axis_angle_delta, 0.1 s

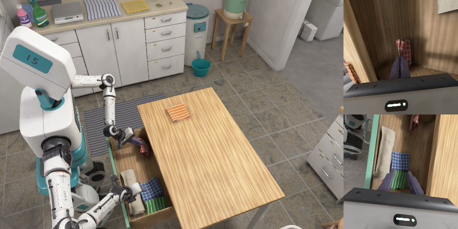R 339 -296 780, 38 34 -86, 91 0 41, 47. L 435 57 699, 64 0 -77, -77 0 -64, 3. Base. Camera 290 -924 2077, 23 63 -75, 94 -33 1

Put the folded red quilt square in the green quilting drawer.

right position: 0.0 0.0 0.0
left position: -1.7 0.0 -1.1; rotation: 0.02 1.00 -0.01 6.6; gripper: 0.5
base: 0.0 0.0 0.0
